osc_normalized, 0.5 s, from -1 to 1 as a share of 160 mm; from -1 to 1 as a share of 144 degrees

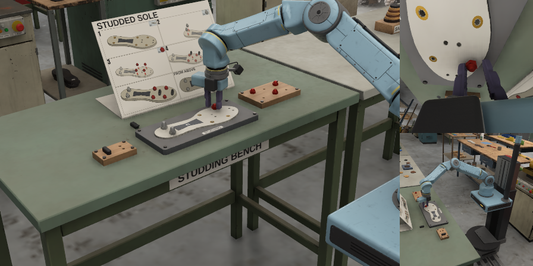R 714 86 919, 0 -1 -100, 94 33 0, 26. Base. Camera -480 1065 1608, 71 -54 -45, -62 -79 -3

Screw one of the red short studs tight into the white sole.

[0.005, -0.005, 0.005, 0.000, 0.000, 0.017, 1.00, 0.000, 0.000, 0.000]
